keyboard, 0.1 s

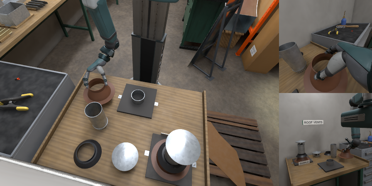R -222 605 468, 14 68 -72, -98 0 -19, 81, tips 15 0 125, 22 94 126, 4 97 125. Base. Camera 729, 1 82 57, 100 -1 0

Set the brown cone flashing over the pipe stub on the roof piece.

> d20 r12 s2 q2 x15
